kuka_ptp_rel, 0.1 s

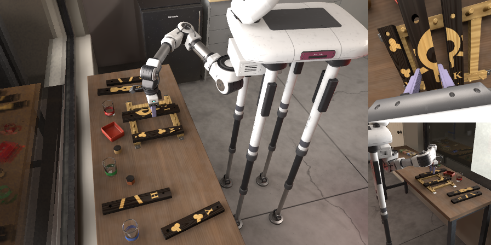R joints 63 108 -84 127 -72 84 55, 612 22 92, -1 1 -100, 16 -99 -1, 41. Torso joints 597. Base. Camera 568 1154 1073, -7 -72 -69, -100 10 0

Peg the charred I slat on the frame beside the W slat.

PTP_REL {A1 -0.21, A2 -0.11, A3 -0.37, A4 0.01, A5 -0.29, A6 -0.21, A7 0.14}
GRIP(26.3)
